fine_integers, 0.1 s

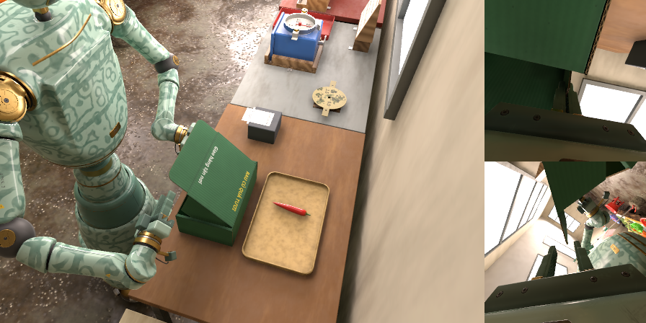R 435 -205 250, -8 99 7, -67 0 -74, 33. L 466 109 144, 99 2 -11, -2 100 0, 2. Base. Camera 812 -713 1113, -20 62 -76, 95 31 1
43452,-20496,24978,-14551,4946,6523,3340,46586,10915,14361,-101,16764,164,226,0,0,0

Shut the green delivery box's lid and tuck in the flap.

43410,-20473,24941,-14548,4941,6527,3340,46636,11051,14127,-147,16916,227,0,1,11,-2
